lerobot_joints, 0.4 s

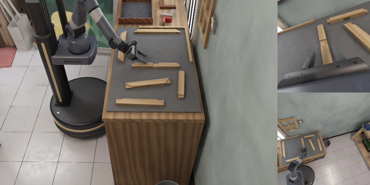R joints 40 33 100 89 32 65, 545 -253 77, 81 1 -59, 0 -100 -1, 58. Torso joints 431. Base. Camera 550 -1663 1253, -2 69 -73, 100 2 -1
{"j1.pos": 39.9, "j2.pos": 32.6, "j3.pos": 100.3, "j4.pos": 88.8, "j5.pos": 31.7, "j6.pos": 65.2, "grip.pos": 53, "t1.pos": 431.0, "forward.pos": 0.0, "left.pos": 0.0, "turn_left.pos": 0.0}

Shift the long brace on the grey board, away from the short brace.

{"j1.pos": 36.6, "j2.pos": 40.3, "j3.pos": 95.4, "j4.pos": 95.9, "j5.pos": 29.1, "j6.pos": 59.4, "grip.pos": 53, "t1.pos": 431.0, "forward.pos": -0.1, "left.pos": -0.1, "turn_left.pos": 0.0}
